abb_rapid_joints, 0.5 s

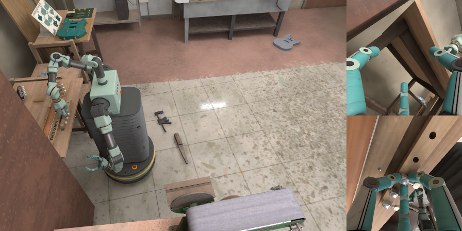R joints 114 7 -105 109 -95 85 71, 381 39 895, 0 0 -100, -100 -1 0, 17, tips 0 -16 146, 15 9 147, -13 7 146. L joints -15 34 -59 62 -72 -139 26, 226 321 629, 82 -1 57, -56 -6 82, 104, tips 0 60 146, 52 -30 147, -52 -30 147. Torso joints 244. Base. Camera -398 1419 2339, -4 -66 -75, -100 9 -3
T_ROB_R: MoveAbsJ [114.1,6.7,-105.4,109.2,-95.2,84.8,71.1], vmax, fine, tool0;
T_ROB_R: g_MoveTo 16.5;
T_ROB_R: Set_thumb [0.0,-15.8,146.4];
T_ROB_R: Set_index [15.4,8.9,146.6];
T_ROB_R: Set_middle [-13.3,7.3,146.0];
T_ROB_L: MoveAbsJ [-14.5,34.3,-59.3,62.4,-72.4,-138.7,26.3], vmax, fine, tool0;
T_ROB_L: g_MoveTo 103.8;
T_ROB_L: Set_thumb [0.0,60.0,146.5];
T_ROB_L: Set_index [51.9,-30.0,146.6];
T_ROB_L: Set_middle [-51.7,-29.9,146.6];
Set_torso [244.2];
Set_base [0.0,0.0,0.0];

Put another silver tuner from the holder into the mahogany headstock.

T_ROB_R: MoveAbsJ [119.1,10.0,-103.0,108.2,-90.8,89.5,62.8], vmax, fine, tool0;
T_ROB_R: g_MoveTo 0.1;
T_ROB_R: Set_thumb [0.0,-2.8,140.4];
T_ROB_R: Set_index [-1.7,-1.0,136.8];
T_ROB_R: Set_middle [1.7,-0.6,137.5];
T_ROB_L: MoveAbsJ [-14.5,34.3,-59.4,62.4,-72.4,-138.7,26.3], vmax, fine, tool0;
T_ROB_L: g_MoveTo 104.5;
T_ROB_L: Set_thumb [0.0,59.8,146.5];
T_ROB_L: Set_index [52.2,-30.1,146.6];
T_ROB_L: Set_middle [-52.0,-30.0,146.6];
Set_base [0.1,0.1,0.0];
